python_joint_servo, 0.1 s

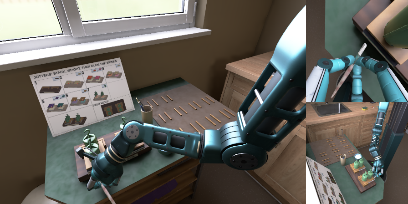R joints -66 1 90 45 -58 99, 180 413 29, 9 35 -93, 62 -75 -22, 1, tips 0 -14 151, 4 2 152, -6 4 152. Torso joints 762. Base. Camera -103 266 551, 80 -10 -59, -14 -99 -2
arm.servo_j([-1.156, 0.024, 1.579, 0.793, -1.006, 1.732])
arm.gripper.move(0.001)
arm.move_thumb(0.000, -0.014, 0.151)
arm.move_index(0.004, 0.002, 0.152)
arm.move_middle(-0.006, 0.004, 0.152)
torso.move(0.762)
base.move(0.000, 0.000, 0.000)

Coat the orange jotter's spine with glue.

arm.servo_j([-1.184, 0.069, 1.522, 0.785, -0.963, 1.732])
arm.gripper.move(0.010)
arm.move_thumb(0.000, 0.002, 0.142)
arm.move_index(-0.018, -0.010, 0.135)
arm.move_middle(0.016, -0.009, 0.135)
